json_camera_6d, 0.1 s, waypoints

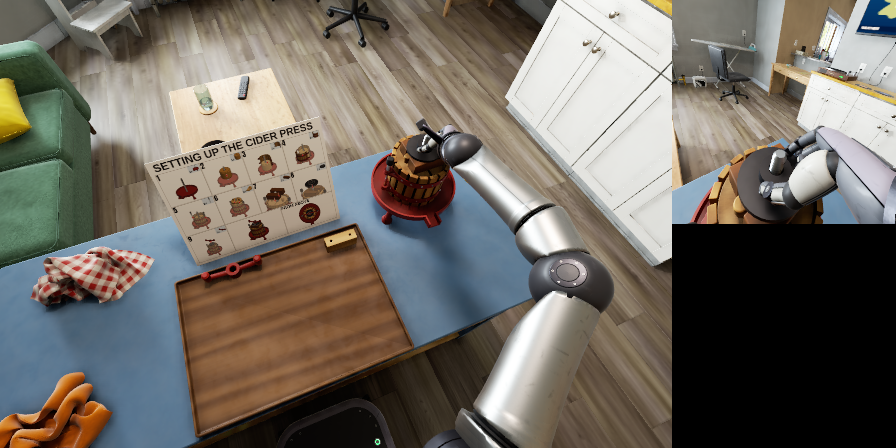R 223 -197 813, -43 5 90, 67 -65 36, 22, tips 13 15 104, 12 61 105, 5 38 52, -9 36 47. Base. Camera 850, 0 -49 -87
{"arm": {"position": [0.223, -0.197, 0.813], "rotation": [-0.604, -0.760, -0.239, 0.674, -0.647, 0.356], "gripper": 0.022, "thumb": [0.013, 0.015, 0.104], "index": [0.012, 0.061, 0.105], "middle": [0.005, 0.038, 0.052], "ring": [-0.009, 0.036, 0.047]}, "base": [0.000, 0.000, 0.000]}

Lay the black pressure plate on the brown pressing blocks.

{"arm": {"position": [0.223, -0.197, 0.813], "rotation": [-0.611, -0.756, -0.234, 0.667, -0.651, 0.362], "gripper": 0.028, "thumb": [0.012, 0.010, 0.104], "index": [0.012, 0.066, 0.105], "middle": [0.005, 0.037, 0.053], "ring": [-0.009, 0.036, 0.047]}, "base": [0.000, 0.000, 0.000]}
